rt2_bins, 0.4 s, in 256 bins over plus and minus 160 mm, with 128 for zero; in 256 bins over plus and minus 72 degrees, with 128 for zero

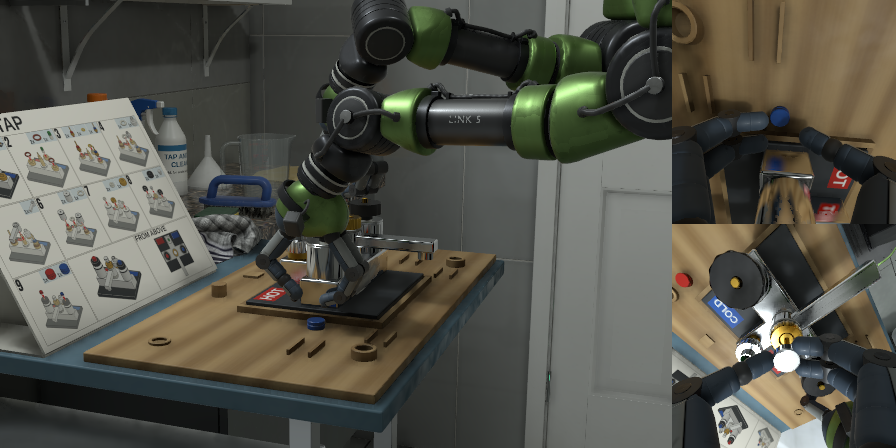R 480 -5 152, -1 2 -100, -86 51 2, 15, tips 0 -16 128, 12 16 130, -12 16 131. L 470 141 45, 0 0 -100, 100 0 0, 26, tips 0 22 129, 12 -22 131, -12 -21 130. Base. Camera 52 1174 379, 34 -92 -21, -94 -35 0

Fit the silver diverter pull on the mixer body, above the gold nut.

0 128 128 122 128 128 128 254 128 128 128 128 128 128 128 128 128 128 128 128 128 128 128 202 128 128 128 128 128 128 128 128 128 128 128 128
